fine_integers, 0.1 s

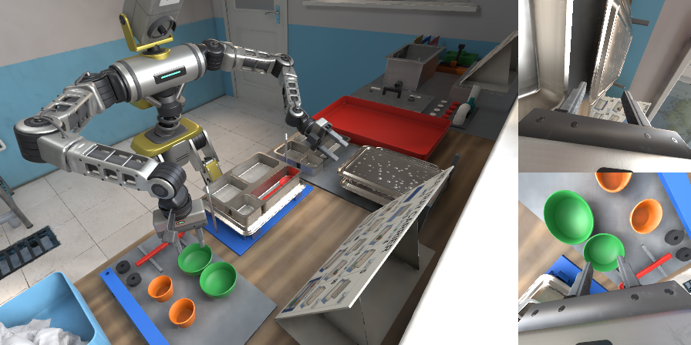R 524 -281 894, 0 1 -100, -48 -88 0, 44. L 590 301 896, 92 3 -38, 38 1 93, 64. Base. Camera 981 -453 1448, -58 54 -61, 72 69 -7
52426,-28144,89396,-30367,7825,35,4396,59040,30099,89598,14709,15159,10135,6385,0,0,0

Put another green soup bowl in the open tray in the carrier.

52495,-28057,88896,-30444,7845,91,4396,59047,30102,89585,14722,15177,10120,6385,-13,0,0
